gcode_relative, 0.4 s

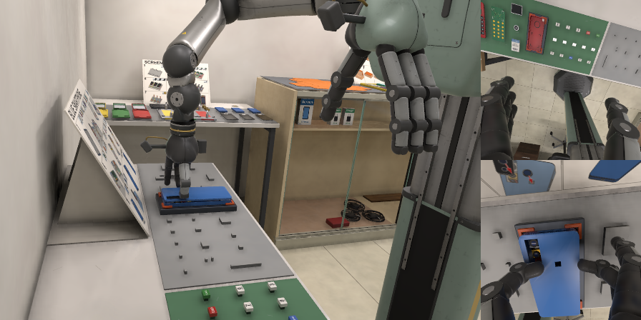R 461 -318 896, -1 0 -100, -17 -99 1, 43, tips 0 -31 130, 23 78 145, 0 30 131, -23 77 145. L 408 197 1191, 0 0 -100, 0 -100 0, 126, tips 0 76 145, 23 -74 147, 0 -74 147, -23 -74 147. Base. Camera 769 556 1282, -45 -84 -30, -89 44 9

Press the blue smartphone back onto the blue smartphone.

T1 G91 G1 X0.3 Y0.1 Z-3.0 A0.0 B0.0 C0.0 S28.8
